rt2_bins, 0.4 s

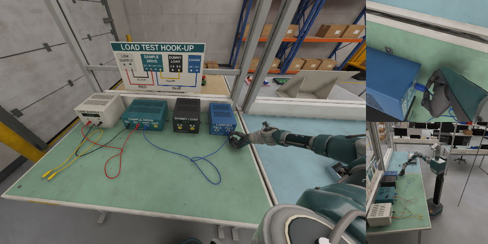R 466 -493 48, 83 55 -9, -6 -7 -100, 0, tips 17 35 106, 19 56 108, 6 44 66, -10 40 58, -21 39 53. Base. Head -25 42. Camera 127 -42 606, 67 -31 -67, -42 -91 0

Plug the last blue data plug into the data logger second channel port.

0 130 124 131 128 128 128 255 129 137 122 130 121 122 128 129 127 128 128 128 128 129 127 128 128 128 128 128
